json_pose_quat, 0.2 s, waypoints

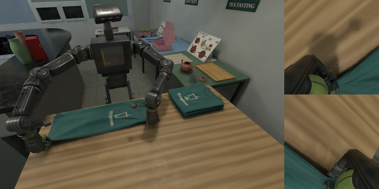R 531 -451 828, -60 1 -80, 80 0 -60, 1, tips 15 32 123, 19 47 124, 4 49 125, -13 52 123, -29 53 110. L 531 142 829, -61 1 -79, -79 1 61, 2, tips 15 -37 125, 22 -53 126, 3 -53 126, -13 -52 122, -29 -53 110. Base. Camera 1055 -17 1488, -76 18 -63, 26 97 -3
{"right": {"position": [0.531, -0.451, 0.828], "rotation": [0.225, -0.673, -0.669, 0.221], "gripper": 0.001, "thumb": [0.015, 0.032, 0.123], "index": [0.019, 0.047, 0.124], "middle": [0.004, 0.049, 0.125], "ring": [-0.013, 0.052, 0.123], "little": [-0.029, 0.053, 0.110]}, "left": {"position": [0.531, 0.142, 0.829], "rotation": [0.226, 0.666, -0.673, -0.229], "gripper": 0.002, "thumb": [0.015, -0.037, 0.125], "index": [0.022, -0.053, 0.126], "middle": [0.003, -0.053, 0.126], "ring": [-0.013, -0.052, 0.122], "little": [-0.029, -0.053, 0.110]}, "base": [0.000, 0.000, 0.000]}

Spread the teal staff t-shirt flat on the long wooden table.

{"right": {"position": [0.532, -0.450, 0.831], "rotation": [0.219, -0.675, -0.671, 0.214], "gripper": 0.050, "thumb": [0.015, 0.010, 0.124], "index": [0.020, 0.082, 0.125], "middle": [0.004, 0.080, 0.126], "ring": [-0.013, 0.081, 0.123], "little": [-0.028, 0.084, 0.109]}, "left": {"position": [0.533, 0.142, 0.833], "rotation": [0.218, 0.672, -0.673, -0.219], "gripper": 0.049, "thumb": [0.015, -0.009, 0.125], "index": [0.022, -0.081, 0.126], "middle": [0.004, -0.078, 0.126], "ring": [-0.014, -0.081, 0.123], "little": [-0.027, -0.085, 0.109]}}
